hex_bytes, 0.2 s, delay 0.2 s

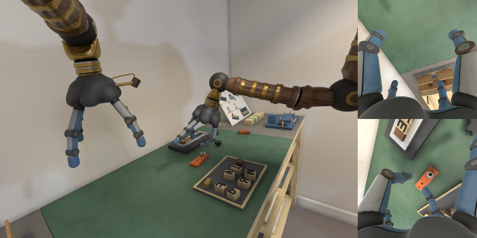R 61 302 750, -36 92 15, 59 35 -73, 45, tips 0 -32 179, 146 0 158, 0 32 178, -146 0 158. L -219 153 451, 1 100 9, 94 2 -34, 195, tips 0 110 179, 110 0 179, 0 -110 179, -110 0 179. Base. Camera 401, -2 25 97, 100 10 0

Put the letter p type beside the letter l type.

74AA8176C7D8838AD6C518008008008008008008008008008008008007FA7FF801800800800000800800800800800800800800800800800800800800800
